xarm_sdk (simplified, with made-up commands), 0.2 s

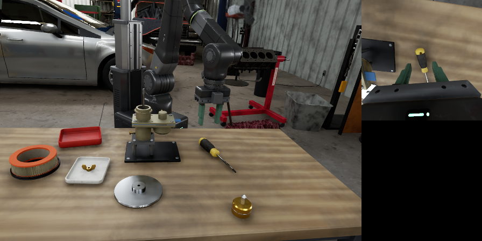R 450 -147 109, -1 0 -100, 52 86 0, 52. Base. Camera 862 -846 439, -56 73 -39, 77 63 7
arm.set_servo_cartesian([450.2, -147.4, 108.6, -179.8, -0.5, 148.9])
arm.set_gripper_position(399)
base.move(0.0, 0.0, 0.0)

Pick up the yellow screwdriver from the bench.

arm.set_servo_cartesian([450.6, -148.0, 95.7, -179.9, -0.2, 148.7])
base.move(0.1, 0.1, 0.0)
